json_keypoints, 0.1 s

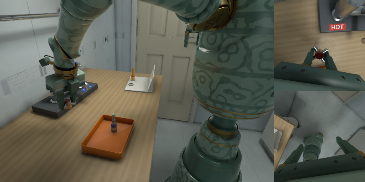R 414 -232 203, 0 0 -100, 0 -100 0, 110. L 278 596 95, 20 7 -98, 32 -95 0, 34. Base. Camera -266 698 409, 72 -53 -45, -58 -81 3
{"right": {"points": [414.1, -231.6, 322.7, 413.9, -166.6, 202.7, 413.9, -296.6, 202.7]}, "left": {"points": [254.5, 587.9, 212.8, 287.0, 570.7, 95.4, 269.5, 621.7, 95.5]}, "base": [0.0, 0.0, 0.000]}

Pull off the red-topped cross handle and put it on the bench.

{"right": {"points": [414.2, -231.6, 322.9, 414.1, -166.6, 203.0, 414.1, -296.6, 202.9]}, "left": {"points": [223.3, 583.5, 179.6, 254.6, 574.7, 62.0, 234.9, 614.6, 62.2]}}
